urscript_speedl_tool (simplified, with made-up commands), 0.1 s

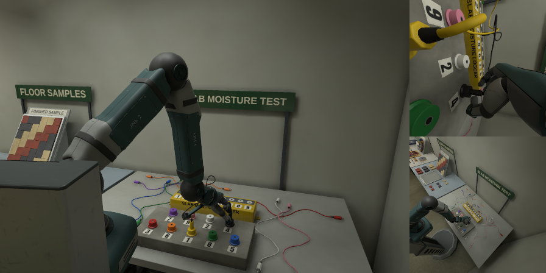R 96 520 856, 66 75 -2, 8 -4 100, 17, tips 17 24 107, 17 70 108, 6 43 74. Base. Camera 597, 0 25 97, 100 0 0

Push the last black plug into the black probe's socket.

speedl(in_tool([0.015, 0.024, -0.087, -0.09, 0.00, -0.10]), a=5)
rq_move(211)
set_thumb([0.000, 0.000, 0.000])
set_index([0.000, 0.000, 0.000])
set_middle([0.003, 0.007, 0.010])
set_base([0.000, 0.000, 0.00])
